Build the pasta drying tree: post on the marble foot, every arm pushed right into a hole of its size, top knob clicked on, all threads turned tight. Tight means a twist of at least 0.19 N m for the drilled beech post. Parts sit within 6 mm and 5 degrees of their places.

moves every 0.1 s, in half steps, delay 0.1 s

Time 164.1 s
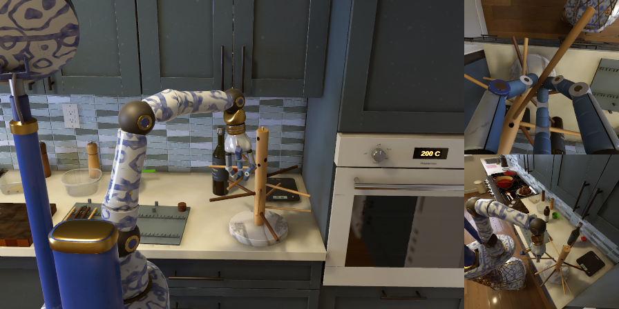C522 R510651580512599494412513546006t500486647i506506645m492506645e439587531

R508500521
R503502508
R504504506
R506504507
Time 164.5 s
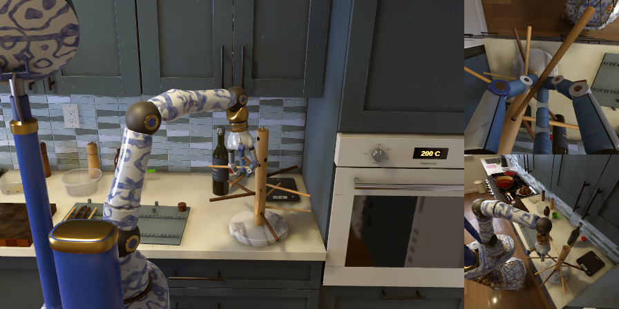C522 R511651582512599494412513546006t500486647i506506645m492506645e441588533

R504502506
R502502505
R502504505
R502504505
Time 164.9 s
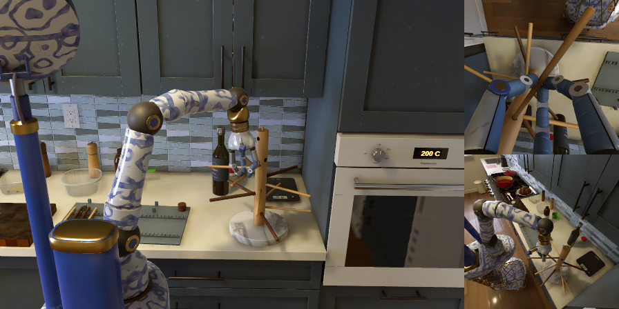C522 R512652584512599494412513546006t500486647i506506645m492506645e442589534

R502504505
R500502504
hold
Ri497495498m504495497
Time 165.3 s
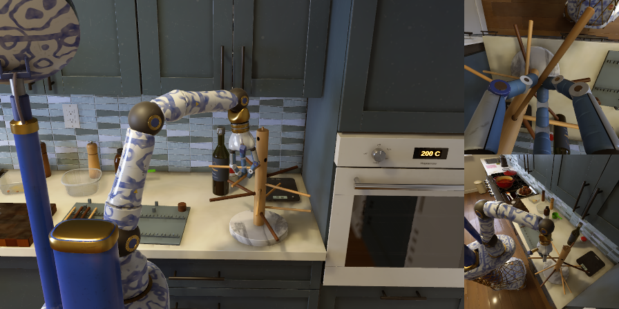C522 R512653585512599494412513546006t500486647i506506645m492506645e442589535

hold
R502500501t500508496i496494497m506494496
R509502510503498497500t500511494i492492494m509493494
R515502522507496494500
R518502530t500512494i491492494
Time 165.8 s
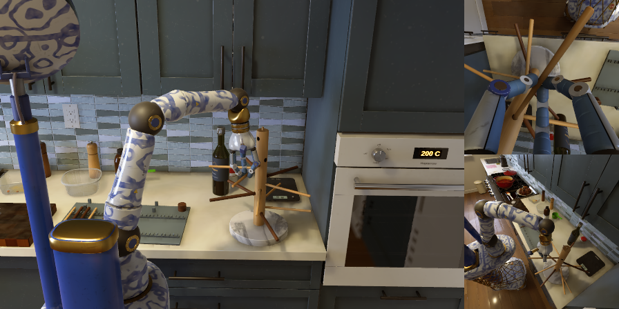C522 R513653586513599495412514546005t500486647i506506645m493506645e443590536

R514500532504502500500
R501500527506514502500
R488500517506528507500
R479498517507538509500
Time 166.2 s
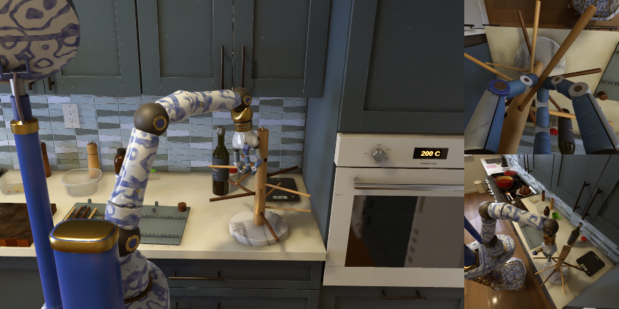C522 R515653592512599498415512552004t500486647i506506645m494506644e445591539

R476500525509546510500
R477500527511548509500
R479500528513548510500
R483500530513548510500
